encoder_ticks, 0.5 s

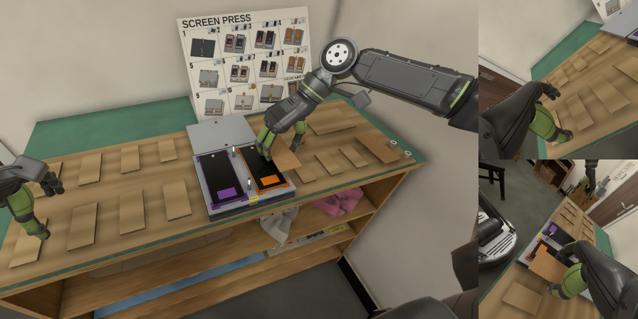R joints 93 63 -90 95 124 -74 -62, 445 -248 82, 0 0 -100, 0 100 0, 49, tips 15 15 124, 23 80 125, 6 79 125, -10 42 56, -22 42 51. L joints 103 65 -94 133 65 -79 71, 420 221 105, 0 0 -100, -100 0 0, 76, tips 15 -1 124, 24 -92 125, 7 -92 125, -10 -40 66, -22 -39 59. Torso joints 296. Base. Head -19 46. Camera 98 -26 466, 66 -23 -72, -32 -95 0
3106,2765,1027,3133,3458,1211,1346,49,15,15,124,23,80,125,6,79,125,-10,42,56,-22,42,51,3218,2792,983,3566,2783,1150,2855,76,15,-1,124,24,-92,125,7,-92,125,-10,-40,66,-22,-39,59,296,0,0,2048,1833,2570

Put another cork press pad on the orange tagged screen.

3109,2710,1008,3154,3440,1270,1404,34,16,32,121,23,72,124,6,70,124,-11,42,56,-22,42,51,3223,2793,986,3566,2789,1147,2852,76,15,-1,124,24,-92,125,7,-92,125,-10,-40,65,-21,-39,59,293,0,0,2048,1833,2570
